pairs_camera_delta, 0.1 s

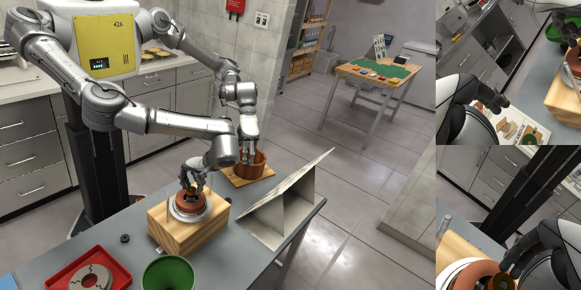R -88 147 938, -10 83 56, -74 -44 52, 35, tips 14 25 134, 26 77 135, 7 76 135, -11 43 71. L 94 30 1054, -10 83 55, -20 -56 80, 104, tips 9 10 133, 26 -113 135, 7 -113 135, -11 -43 72. Base. Camera 865, 10 -83 -56

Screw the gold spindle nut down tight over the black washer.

R: position x=+0 y=+0 z=+0 rotation rx=-0.1 ry=+0.2 rz=+0.2 grip=-9 thumb thumb_x=+1 thumb_y=+5 thumb_z=+0 index index_x=+0 index_y=-5 index_z=+0 middle middle_x=+0 middle_y=-4 middle_z=+0 ring ring_x=+0 ring_y=+0 ring_z=-1 | L: position x=+0 y=+0 z=+0 rotation rx=+0.1 ry=+0.0 rz=-0.1 thumb thumb_x=+0 thumb_y=+1 thumb_z=+0 index index_x=+0 index_y=+0 index_z=+0 middle middle_x=+0 middle_y=+0 middle_z=+0 ring ring_x=+0 ring_y=+0 ring_z=+0 | base forward=+0 left=+0 turn_left=+0.0
